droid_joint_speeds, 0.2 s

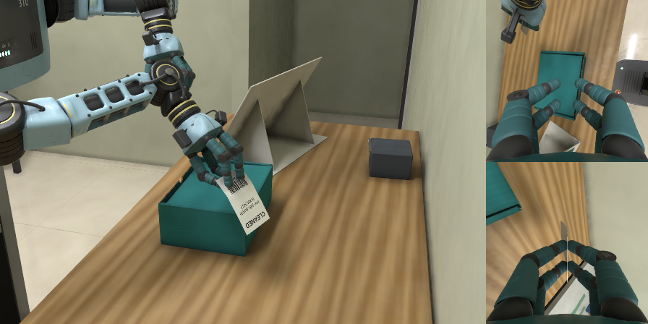R joints 59 23 -67 88 16 -86 76, 636 -127 212, 67 -24 -70, 66 -24 71, 0, tips 19 -6 130, 19 7 130, -19 6 131, -19 -6 131. L joints 82 49 -77 125 77 -74 80, 449 66 300, 32 -35 -88, -95 -13 -29, 19, tips 19 18 130, 19 -17 129, -19 -17 130, -19 17 129. Torso joints 762. Base. Camera 888 -994 636, -23 89 -40, 97 26 1

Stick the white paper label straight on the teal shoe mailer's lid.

[-0.02, -0.03, -0.02, 0.29, -0.01, -0.15, -0.01, 1.00, 0.000, 0.000, 0.000, 0.000, 0.000, 0.000, 0.000, 0.000, 0.000, 0.000, 0.000, 0.000, -0.11, -0.02, -0.02, -0.37, 0.05, -0.05, 0.28, 0.73, 0.000, 0.000, 0.000, 0.000, 0.000, 0.000, 0.000, 0.000, 0.000, 0.000, 0.000, 0.000, 0.000, 0.000, 0.000, 0.00]
